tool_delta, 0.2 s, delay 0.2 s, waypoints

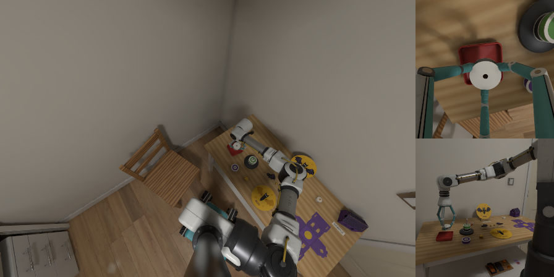R 215 1136 487, 0 100 -1, -23 -1 -97, 36, tips 0 -25 199, 20 12 199, -21 12 199. Base. Camera 1213, 0 90 44, 100 0 0

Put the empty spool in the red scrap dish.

R497497517501500500485t500505499i496495499m504498500 B500500500
